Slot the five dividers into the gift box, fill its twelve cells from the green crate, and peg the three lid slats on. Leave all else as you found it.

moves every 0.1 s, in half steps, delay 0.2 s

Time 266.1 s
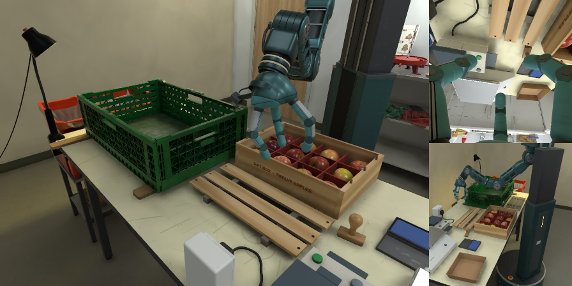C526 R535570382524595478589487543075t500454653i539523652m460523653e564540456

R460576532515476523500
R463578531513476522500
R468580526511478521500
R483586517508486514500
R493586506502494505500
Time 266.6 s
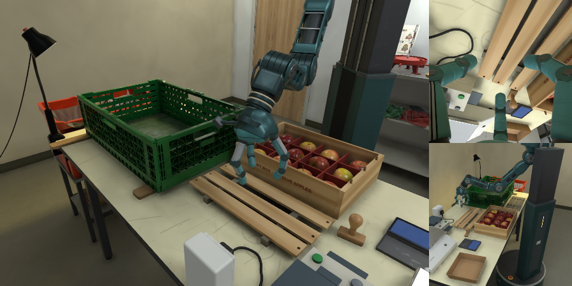C526 R523591391507600496578497562075t500454653i539523652m460523653e564545462

R499570502
R500546500
R500522500
hold
hold
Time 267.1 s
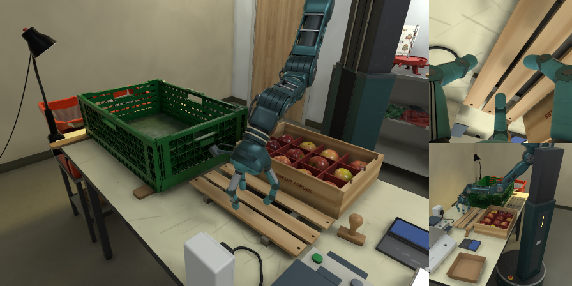C526 R521610394501600500574499567075t500454653i539523652m460523653e565546463

hold
R504514501t500503500i497498500m503498500
R505528504t500506499i493496499m508496499
R504540506t500501500i499500500m501499500
R504542506
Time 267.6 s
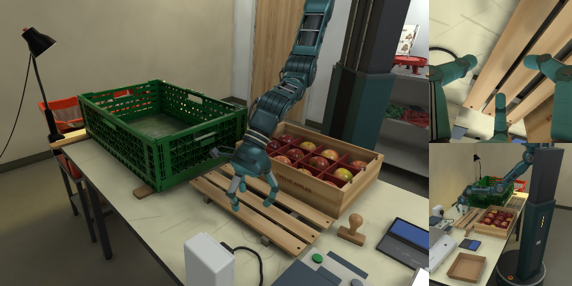C526 R521613394501600500574500567074t500455653i539522652m461523653e565546463

R504536501
R501526498499500502500t500499500
R499518497
R498514499
hold
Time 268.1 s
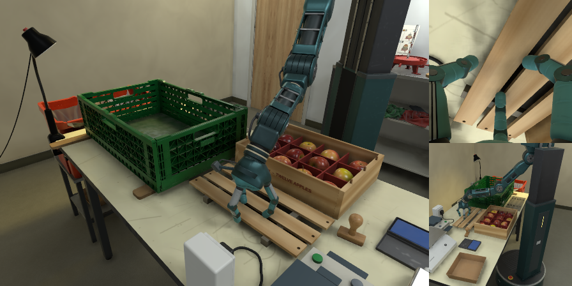C526 R522622395500600500574500567070t500456653i538522652m462522653e564545462

Ri501501500
R500500500t500503500i498499500m503499500
Rt500505500i496498500m504497500
Rt500505500
Rt500506500i496498500m505497500
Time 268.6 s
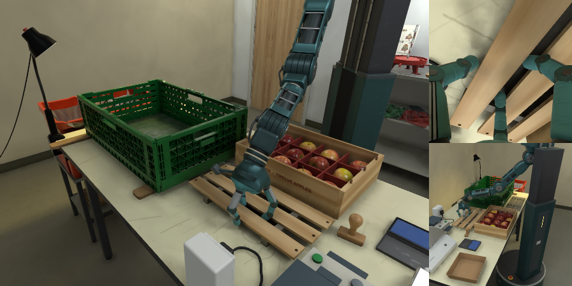C526 R522625395500600500574500567069t500457653i537522652m463521653e564544461

Rt500500499i496498500m505497500
Rm501500500
Ri495497500
hold
Rt500500501i495497500
Ri495497500
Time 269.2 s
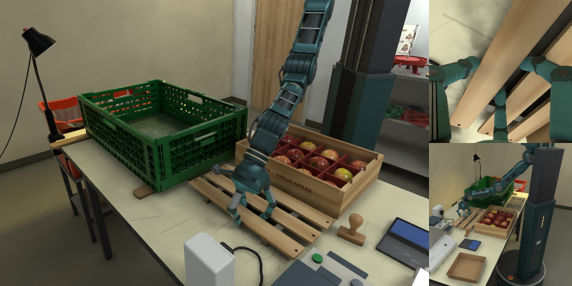C526 R522625394500600500574500567062t500458652i533519653m467519653e564544461

Ri495497500
Ri495497500
Rt500501499i494497499
Rt500505499i495497498m504497499
Rt500510498i492495497m509495498
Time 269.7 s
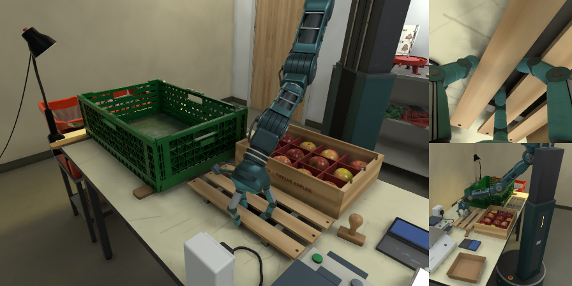C526 R522625394500600500574500567060t500457653i529517653m467519653e564544461

Rt500514497i488493495m513492496
R500498500
R500484500t500512497i491494496m507496497
R500468500i492494497m505496498
R500448500i492494497m504497499
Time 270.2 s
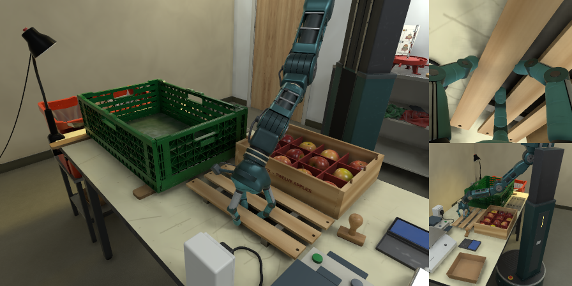C526 R522624394500600500574500567051t500457653i525514652m473515651e564544461

R502432501i493494497m504496499
R499420502i493493497m503496499
R499418502i493493497m504496498
R500432500i494493497m503495498
R500454500t500513497i494492497m503495499
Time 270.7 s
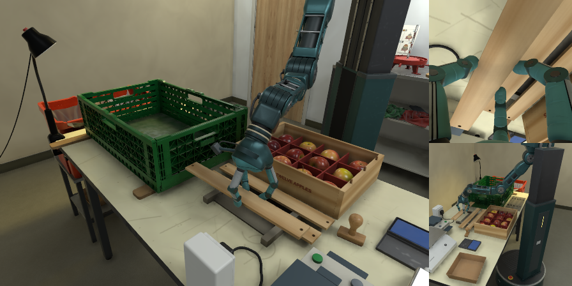C526 R522607395500600499574501567051t500457653i524514652m474515651e566548465

R500476500i494492497m503495499
Ri494491497m503495499
Ri495491497m503494499
Ri495491497m502494499
R502500501i495491497m502494499
R514496509i495491497m502494498
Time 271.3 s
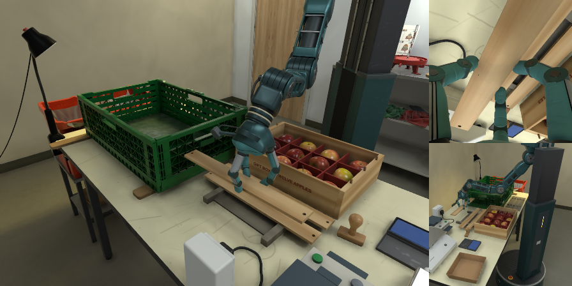C526 R522599395500600500574500567051t500457653i524514651m474515651e566547465

R531494520i495491497m502494498
R557492537502502501500i496490497m501494499
R574488552504502501500i496490497m501494499
R583486564504502501500i496490497m501494499
R585486569504504501500i496490497m501493499
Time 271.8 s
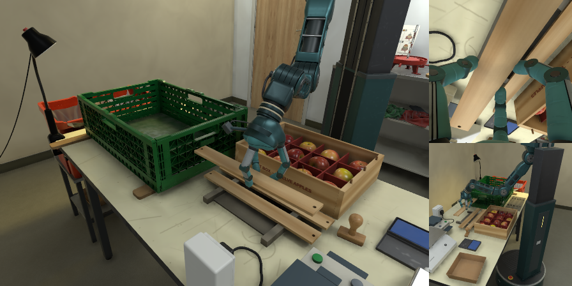C526 R529597399500600500574500567051t500457653i524514651m474515651e570552469

R582488570504504501500i496491497m501493499
R582488570504504501500i496491497m501493499
R582490572506504502500i496491497m500493499
R583490575i496491498m500493499
R583490575504502501500i496491498m500493499
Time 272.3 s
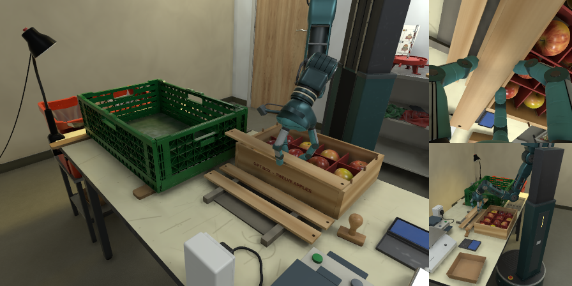C526 R554593419497600502577501564051t500457653i525514651m473515651e584562486

R581492574501502503500i496491498m500493499
R580494576i496491497m500493499
R580494578i495491497m500493499
R577496579500498500500i495491497m500493499
R577498579498498499500i496491497m500493499
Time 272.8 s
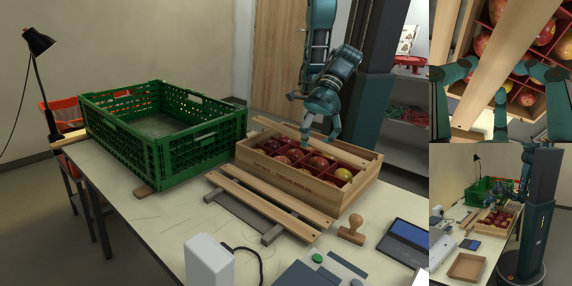C526 R576591440495600503578503563051t500457653i525514652m473515651e591566505

R576500581497496497500i496491497m500493499
R572504581498494495500i496491497m500493499
R558524572498496493500i496491498m500493499
R541544554498496495500i496491498m500493499
R522550532i496491498m500493499
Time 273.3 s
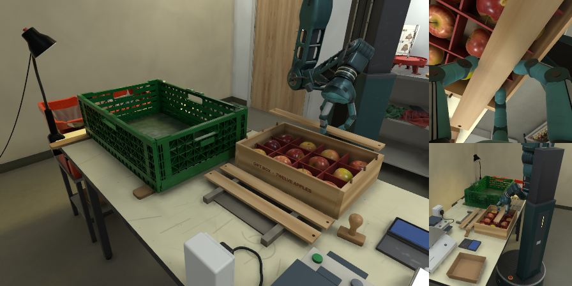C526 R597591461496600499575504566051t500457653i525514651m473515651e586566523

R508544512i495491497m500493499
R502526501i495491497m500493499
Ri495491497m500493499
Ri495491497m500493499
Ri495491497m500493499
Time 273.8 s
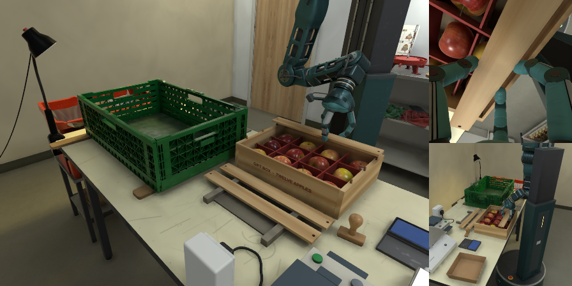C526 R601601467497600498575503567051t500457653i525514652m473515651e578563530

R500502500i495491497m500493499
R499510502i495491497m500493499
R499518502i495491498m500493500
R501522503i495491498m500493500
R501520503i495491497m500493499
R500512500i496491497m500493499
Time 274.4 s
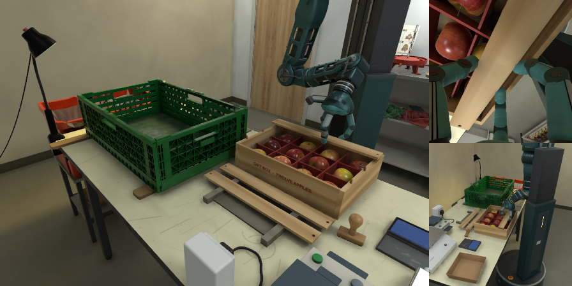C526 R601604467498600498575503567052t500457653i525514652m473516651e577563531

Ri495491497m500493499
Ri496491497m500493499
Ri496491497m500493499
Rt500510498i496494498m500496499
Rt500503500i499498500m500498500
Rt500499500i501500500m499500500
Rt500499500i501501500m499501500
Rt500499500i502501500m498501500
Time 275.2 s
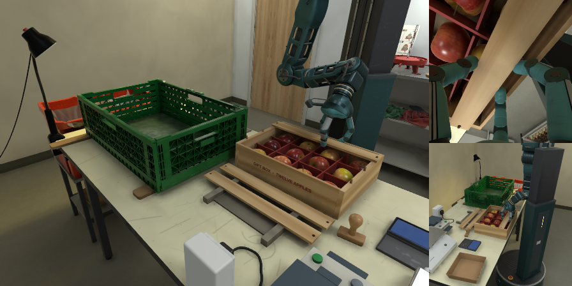C526 R601606467498600498575503567052t500457653i525514652m473516651e577563531

Rt500498500i502501500m497502500
Rt500495499i507504500m493504500
Ri513508500m492505501
Rt500499500i511506501m493504501
Rt500502500
R500498500t500504500i502501500
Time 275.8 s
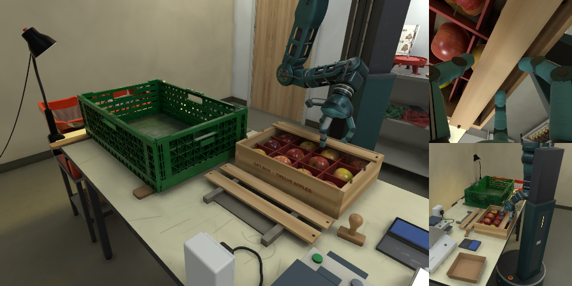C526 R601606467497600498575503567070t500450652i535520652m465520652e577563531

R500484500t500505500i502501500m499501500
R496468499500502500500t500502500i504502500m497501500
R488452487i502501500
R477444472502502501500
R457460449504504501500
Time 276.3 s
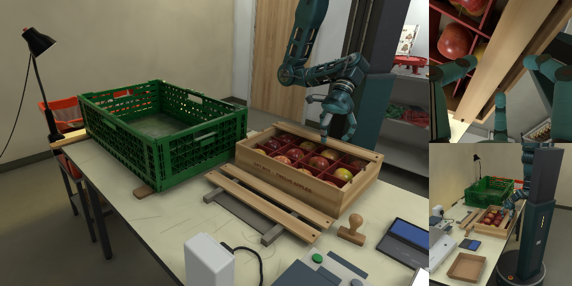C526 R600601467497600498575503566073t500455652i539523652m461522652e577563531

R441482430503506503500
R431494424
R427500423500504504500
R425502426
R425504426
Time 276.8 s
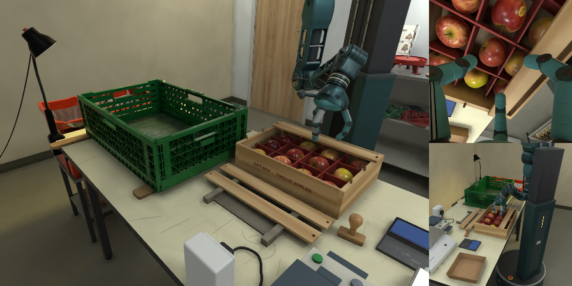C526 R588594453497600500577502564075t500454652i540523652m460523652e589566521

R425504428499498502500
R425504428500498500500
R422504429498496499500
R421506431496496499500
R424516435497494497500
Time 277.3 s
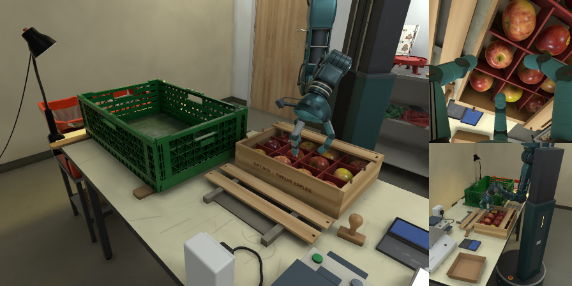C526 R564594431496600502577502564075t500454652i540523652m460523652e590566502

R430528441498494495500
R454556463498496495500
R480576484
R500570496
R504548500
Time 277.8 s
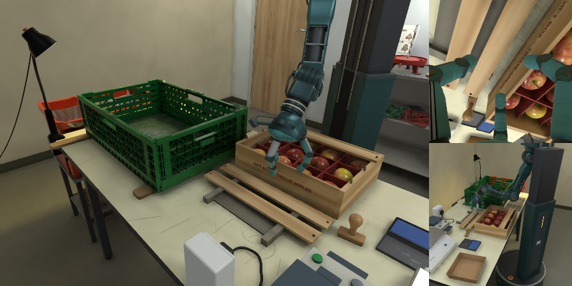C526 R547604417501600501574499567075t500454652i540523652m460523652e582562488

R504526501
hold
hold
hold
R502516501t500501500i499500500m501500500
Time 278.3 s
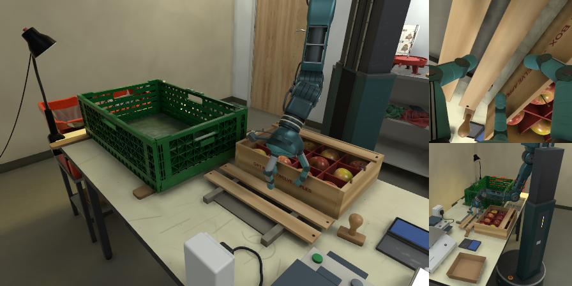C526 R547612417500600500574500567075t500454652i540523652m460523652e583563490

R503532499
R503542499
R503544499
R502542501
R500532500
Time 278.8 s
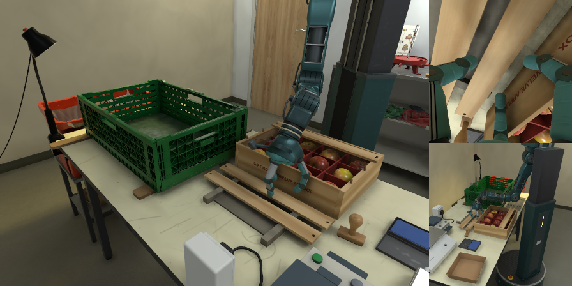C526 R548620416500600500574500567074t500455652i539523652m461523652e583563490

R500518500
hold
hold
Rt500503500i498499500m502499500
Rt500505500i496498500m504498500
Rt500505500i496498500m504498500
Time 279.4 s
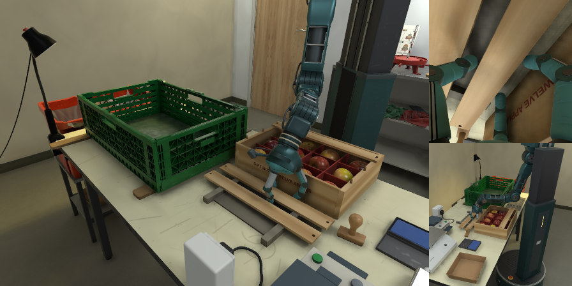C526 R548625416500600500574500567073t500455652i539523652m461523652e583563490

Rt500505500i496498500m504498500
Rt500501500i496497500m504498500
Ri496497500m504498500
Rt500499500i500500499m504497500
Ri501501500m504497500
Rm504497500
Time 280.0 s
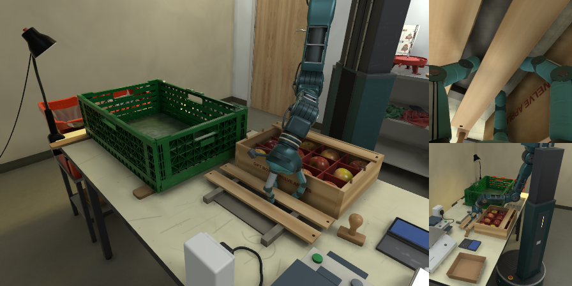C526 R548625416500600500574500567063t500459653i533519653m466520652e583563490

Rm505497500
Rm505497500
Rm505497500
Ri499499500m502499500
Rt500506499i494497499m506497498
Rt500510498i489494497m510494496
Rt500513497i488493496m513492495
R500498500i491495497m511493496
